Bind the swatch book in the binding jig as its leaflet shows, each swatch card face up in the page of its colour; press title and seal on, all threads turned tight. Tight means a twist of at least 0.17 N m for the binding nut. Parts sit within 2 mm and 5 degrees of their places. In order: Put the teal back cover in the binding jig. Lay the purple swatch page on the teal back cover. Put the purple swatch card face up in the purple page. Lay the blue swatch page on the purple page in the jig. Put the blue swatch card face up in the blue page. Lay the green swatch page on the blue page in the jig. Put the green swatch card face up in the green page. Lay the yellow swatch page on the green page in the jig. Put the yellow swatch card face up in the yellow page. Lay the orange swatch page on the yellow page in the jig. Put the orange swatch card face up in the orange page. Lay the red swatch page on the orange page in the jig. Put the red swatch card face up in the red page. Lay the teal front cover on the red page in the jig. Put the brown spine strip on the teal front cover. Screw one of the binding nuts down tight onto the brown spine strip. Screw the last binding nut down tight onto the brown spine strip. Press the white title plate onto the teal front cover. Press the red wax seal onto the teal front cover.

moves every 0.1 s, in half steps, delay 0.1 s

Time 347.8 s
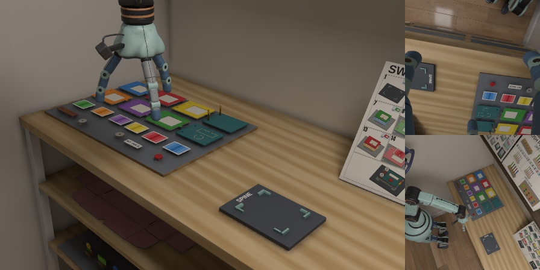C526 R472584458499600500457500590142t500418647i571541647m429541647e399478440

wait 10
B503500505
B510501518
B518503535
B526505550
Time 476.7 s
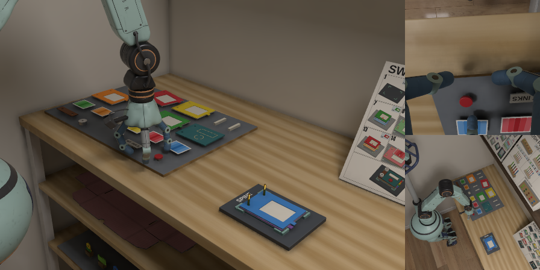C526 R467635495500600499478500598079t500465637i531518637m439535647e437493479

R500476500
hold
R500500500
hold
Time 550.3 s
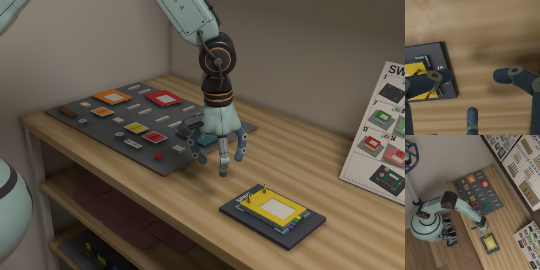C526 R511626470505600502489498599069t500461641i534520641m457525647e451498462

R437504587501510504500t500503500i497498500m503499500
R436506584501512502500t500508498i490494498m508495500
R435506586501512502500t500499500i501500500m503499497
R435506586501510502500
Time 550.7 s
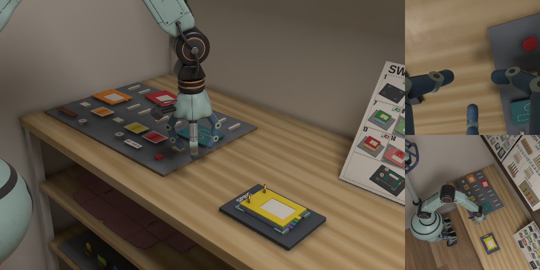C526 R496627489504600501498499600057t500466640i529517640m464520645e444495471

R435508588499510504500t500495501m500500496
R435508588499512504500
R435510586501512502500
R435510586501512502500
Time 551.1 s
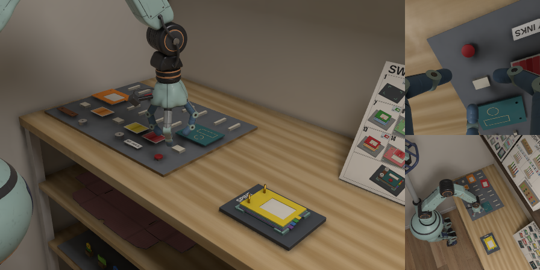C526 R481629508502600500506500600062t500461641i534519640m466520641e438494481

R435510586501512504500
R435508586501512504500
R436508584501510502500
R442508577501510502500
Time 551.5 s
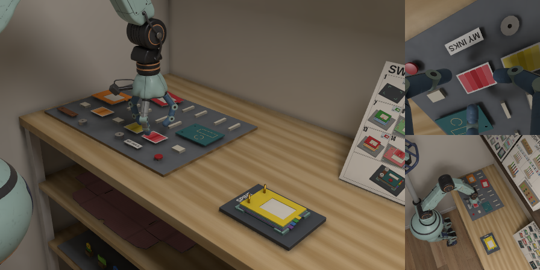C526 R467631527501600499515501599062t500461641i534520640m466520641e433496490

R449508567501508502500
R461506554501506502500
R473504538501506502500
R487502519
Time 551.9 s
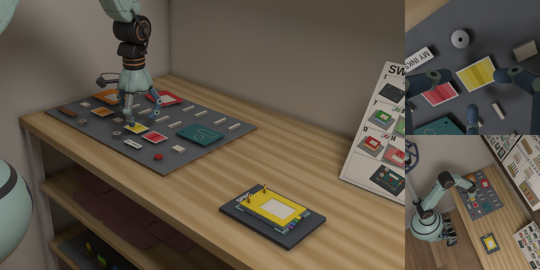C526 R456632540500600499521501598062t500461641i534520640m466520641e428499498

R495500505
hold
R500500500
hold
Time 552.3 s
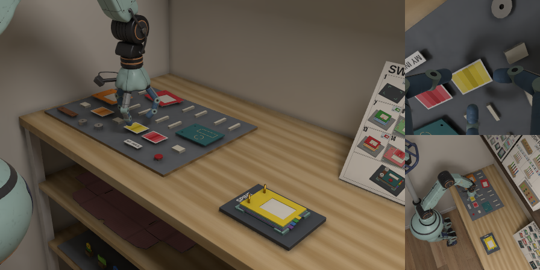C526 R455632542499600499522501598062t500461641i534520640m466520641e427499499

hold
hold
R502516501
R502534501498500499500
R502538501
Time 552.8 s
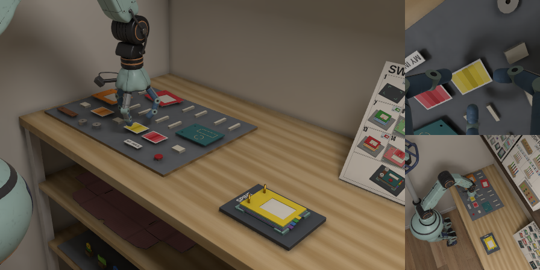C526 R455633542499600499522501598062t500461641i534520640m466520641e428500500

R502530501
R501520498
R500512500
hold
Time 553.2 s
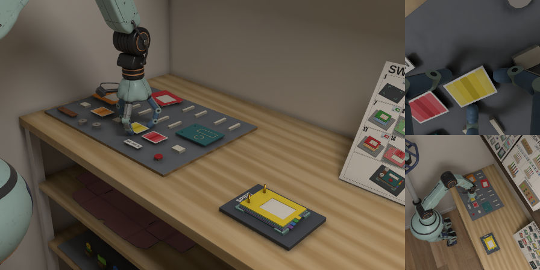C526 R456640542499600498522502598062t500461641i534520640m466520641e430504503

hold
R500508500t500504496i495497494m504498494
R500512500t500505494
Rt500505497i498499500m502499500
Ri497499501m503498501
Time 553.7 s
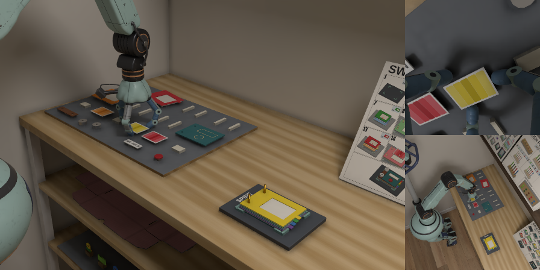C526 R456641541499600498522502598055t500463637i530517636m469518636e430505504

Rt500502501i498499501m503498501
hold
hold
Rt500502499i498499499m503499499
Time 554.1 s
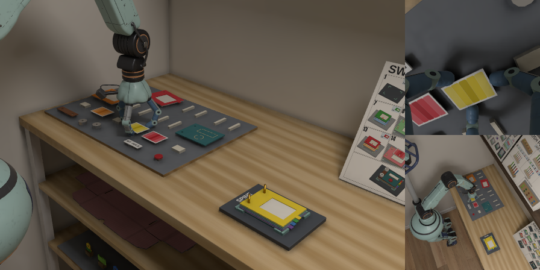C526 R456641542500600499522501598052t500465637i529516637m470517637e430505504

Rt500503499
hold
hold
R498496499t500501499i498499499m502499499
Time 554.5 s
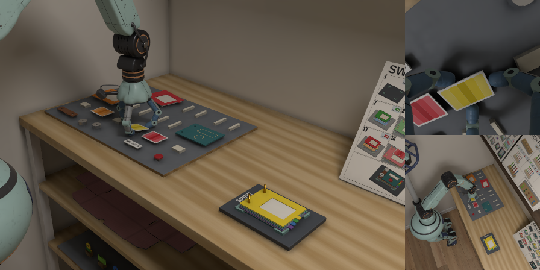C526 R456641542500600499522501597049t500467636i528516636m472516636e430505504

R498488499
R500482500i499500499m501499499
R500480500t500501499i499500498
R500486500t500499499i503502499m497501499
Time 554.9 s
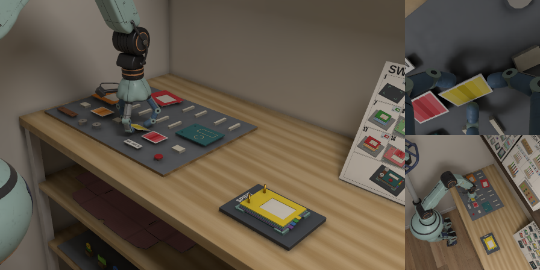C526 R456639542500600499522501598046t500468635i526515635m474516635e430504503

hold
Rt500498500
hold
Rt500499501i502501502m498501502
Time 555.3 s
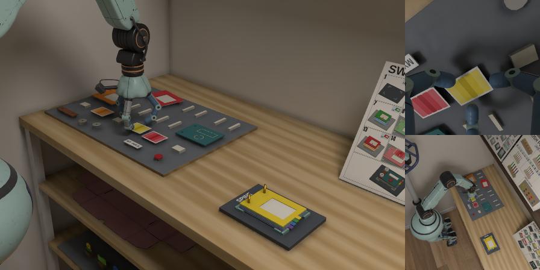C526 R456637542499600499522501598050t500467634i529517634m471516634e429503502

R500492500t500496506i505503507m495503507
R500480500t500495506
R504476499501510498500m497502504
R509480496503526497500
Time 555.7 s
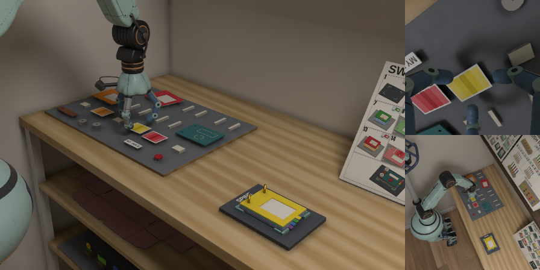C526 R456635542500600499523501597061t500463640i534519640m466519641e428501501

R509488496502544499500t500499501
R504496499502562501500t500500499
R502500501500580500500t500500499
R500500500500596500500t500499500
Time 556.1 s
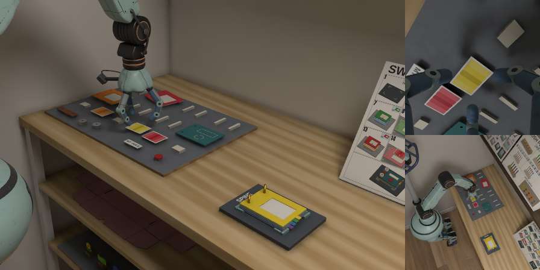C526 R457633541501600500559500581062t500462640i534520641m466519641e428499499

R499500502500604500500t500499501
R500500500502608501500
R500500500502608501500
R500500500502606501500
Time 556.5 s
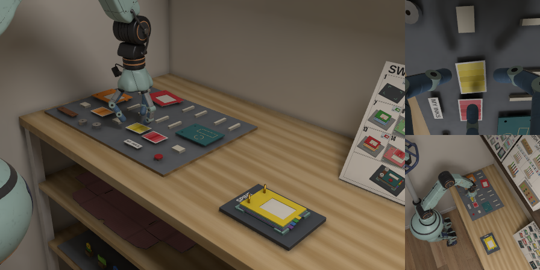C526 R457633541501600499599499515062t500461641i534520641m466519641e428500499

R498500499499596502500
R500500500499580502500
R500500500500562500500
R500500500500546500500
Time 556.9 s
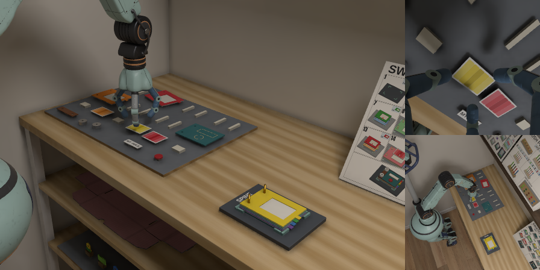C526 R457633541499600499587500450062t500461641i534520641m466519641e428500499

R500500500500526500500
hold
hold
hold
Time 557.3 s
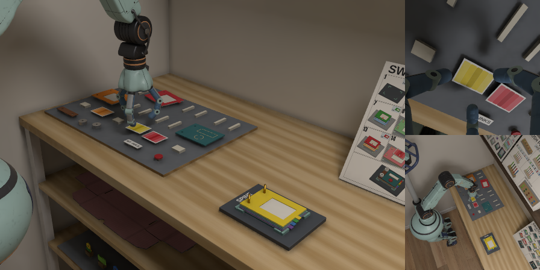C526 R457633541499600499577500436062t500461641i534520641m466519641e428500499

hold
R500516500
R500530500
R500532500502498499500
R501528498
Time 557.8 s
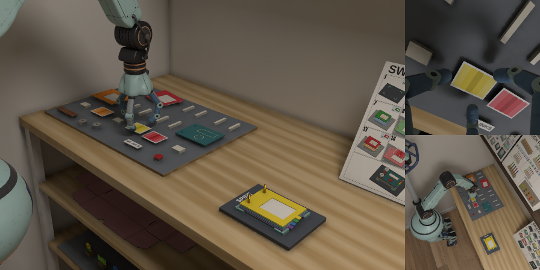C526 R457637541500600499577500437062t500461641i534520641m466519641e429502501

R501520498500500500500
R500512500
R500506500
R500504500
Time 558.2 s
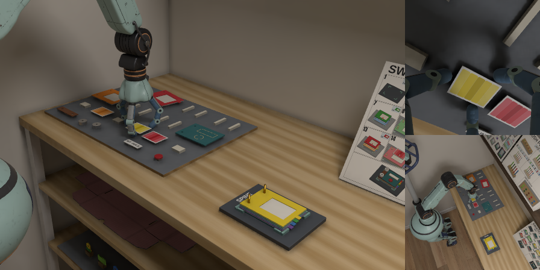C526 R457640541500600500578500437062t500461641i534520641m466519641e431504503

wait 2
R500508500t500504496i496497494m504497494
R500510500t500505494
R500510500m504498495
Ri500500499m501500500
Rt500500503i497499500m503499500
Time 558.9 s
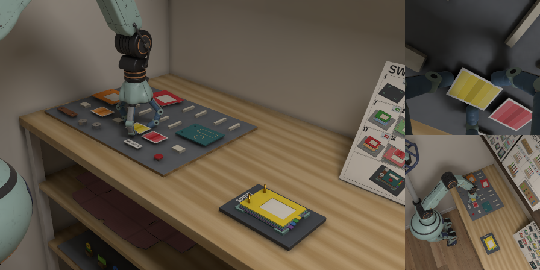C526 R457641541499600500578500437053t500465636i530517636m470517635e431505503

Rt500499504i496498500
Rt500501503i495498499m504498498
Rt500501501i496498498m504498498
hold
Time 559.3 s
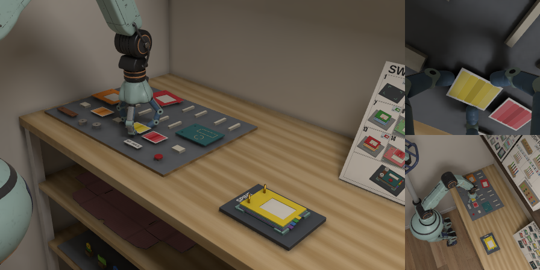C526 R457641541500600500578500437052t500465638i529516636m470516636e431505503

hold
R502498499
R502490499
R500482500
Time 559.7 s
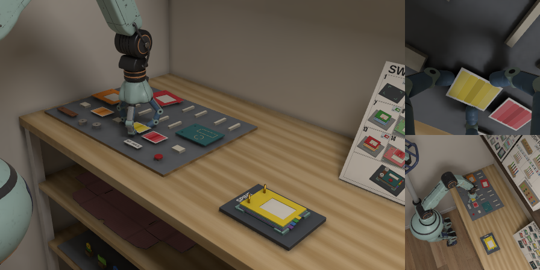C526 R457641541499600500578500437051t500465638i529516635m471516635e431505503

R498480499
R498486499
R500496500
hold
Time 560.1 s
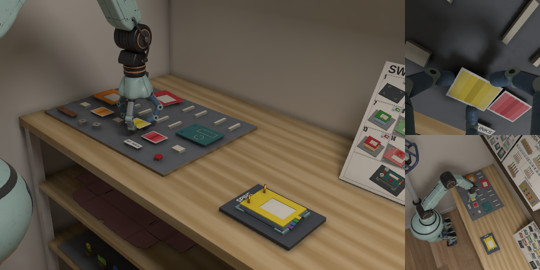C526 R457637541500600499578500437051t500466638i529516635m471516635e430502501

hold
hold
R500496500
R500492500
R500488500t500502499
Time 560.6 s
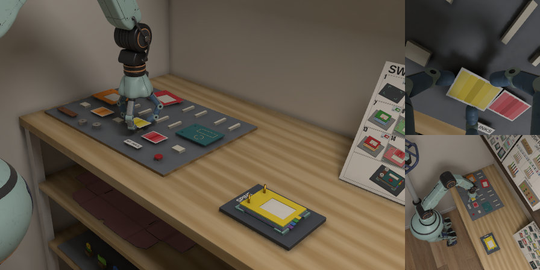C526 R457637541500600499578500437051t500466638i529516635m471516635e430502501

R501482498m504500499
R506466491
R515454481
R534458459500502500500t500499499i501501500m499501500
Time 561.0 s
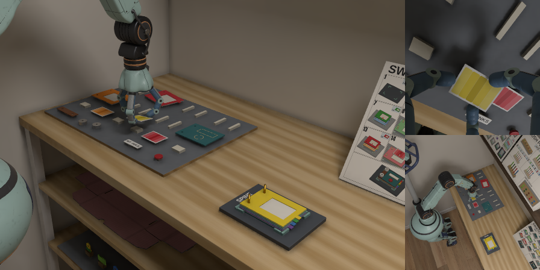C526 R458631540500600500578500437049t500467637i528515635m473516635e428499499

R552472439t500499498i501502500m498501500
R551488443t500499498m497501500
R525498469t500500498m499500499
Rm499500500
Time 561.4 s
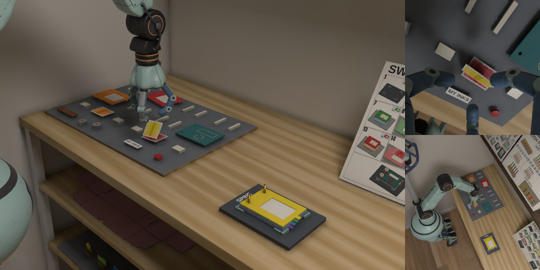C526 R468626529499600500577500436051t500466635i529517635m471517635e430495491

R499500502
Rm500500501
hold
Rt500499502i499499501m501500501
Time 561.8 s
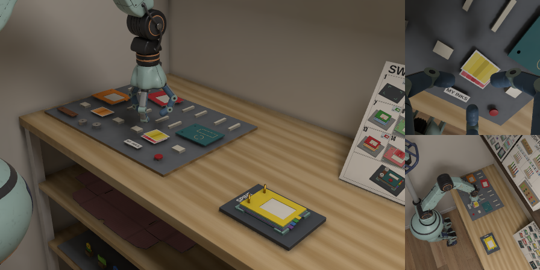C526 R468626529500600500577500436052t500467634i529517635m470517635e431495490

hold
Rt500499501m501499501
Rt500499501i499499501m501499501
hold
Rm501499501
Ri500500501
Ri501500501m501500501
Rt500500501m501500501
Ri501501501m501500501
Rm501499501
Rt500499501i501501501
Rm501499501
Rt500498502i505502504m505497502
R511500505t500497504m507496503
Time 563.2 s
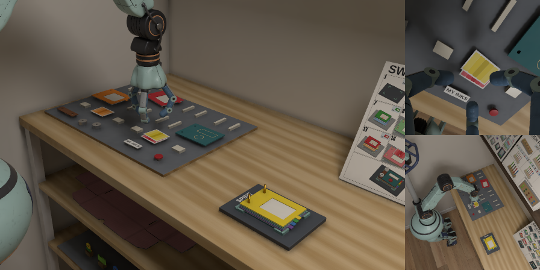C526 R468626529500600500577500436051t500464638i529517638m473515638e431495491

R525500513498500501500t500497503i505503503m507496502
R538502521496490501500t500497503i505503503m504498503
R549506526496474501500t500497502i505503503m500500503
R541516524496454499500t500497502i504503503m498502504
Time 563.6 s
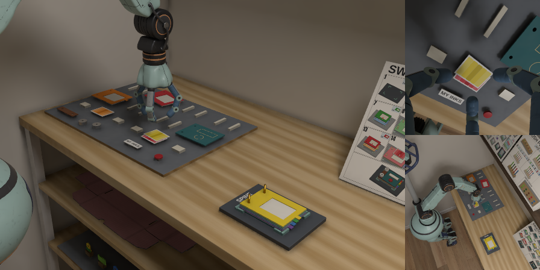C526 R472626532499600498579499439052t500461642i535520642m480511641e433498492

R525526515496438499500t500495503i504503503m496502504
R512520508499420498500t500493503i504503502m497502503
R503508503501404498500t500494503
R498502499500394500500
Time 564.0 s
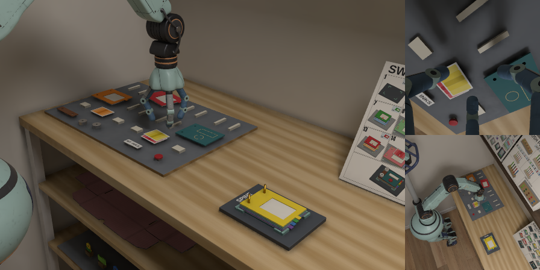C526 R479630535501600495598498481063t500455645i540524646m476514646e437503496

R498500499500392500500
R501500498500394500500
R501500498498392499500
R500500500499392498500
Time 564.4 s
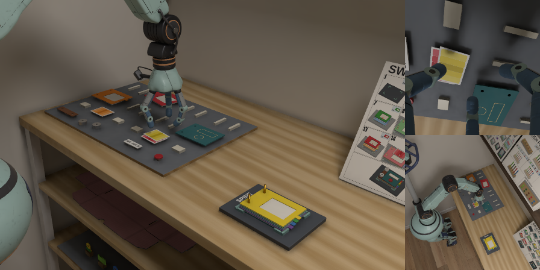C526 R479630535503600498581498558068t500452647i542525646m476514647e436502495

R500500500500392500500
R500498500500404500500
R500500500500420500500
R500500500498438499500
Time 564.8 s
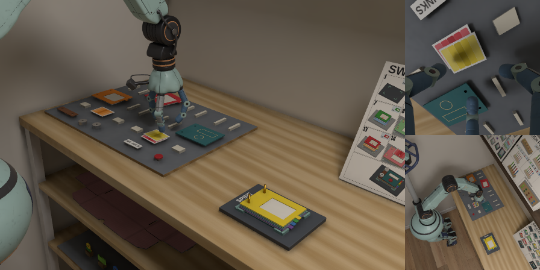C526 R479630535504600501516498599068t500452647i542525646m476514647e436502495

R500500500498454499500
R500500500500474500500
R500500500500490500500
hold
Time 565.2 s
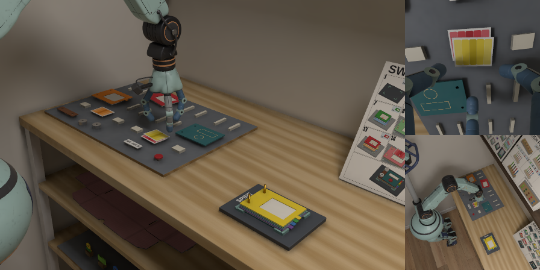C526 R479630535503600502480498598068t500452647i542525646m476514647e436502494

hold
hold
R500516500502500501500
R500532500
